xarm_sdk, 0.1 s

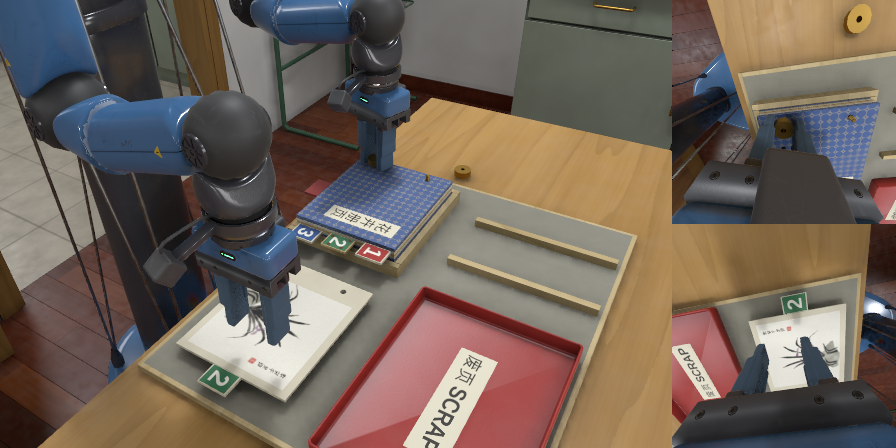R 412 -269 91, 0 0 -100, -100 -1 0, 45. L 333 127 65, 0 0 -100, 95 -31 0, 27. Base. Camera 747 -600 558, -45 66 -60, 84 54 -4
right.set_servo_cartesian([412.0, -269.0, 90.6, 179.9, 0.1, -89.5])
right.set_gripper_position(403)
left.set_servo_cartesian([332.7, 127.4, 64.7, -180.0, 0.1, 72.2])
left.set_gripper_position(242)
base.move(0.0, 0.0, 0.0)

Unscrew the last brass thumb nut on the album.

right.set_servo_cartesian([412.2, -269.0, 90.5, 179.9, 0.1, -89.5])
left.set_servo_cartesian([332.4, 127.0, 65.4, -180.0, 0.1, 101.7])
left.set_gripper_position(12)
base.move(0.1, 0.1, 0.0)
